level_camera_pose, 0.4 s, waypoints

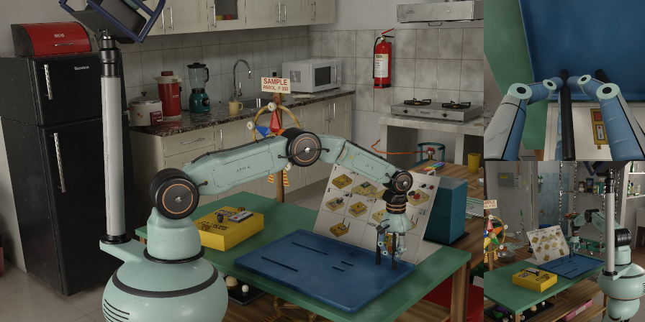R 451 750 1560, 0 100 0, -25 0 97, 7, tips 0 -11 146, 11 6 146, -10 6 147. Base. Camera 804, -1 26 97, 100 5 0
R613687640500600500475500597007t500500500i500500500m500500500 B500500500

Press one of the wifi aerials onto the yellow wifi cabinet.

R611663642500600499474501597000t500516491i480489486m521488485
